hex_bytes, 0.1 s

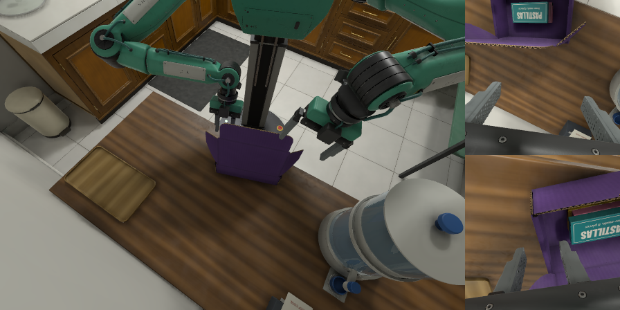R -12 684 462, -8 93 -37, 97 -1 -23, 44. L 189 454 266, -27 96 -2, 90 25 -37, 106. Base. Camera 806, 2 89 46, 100 -3 0

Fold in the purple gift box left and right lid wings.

80B7FC8797FB8017F3A0880080080080080080009E800800800
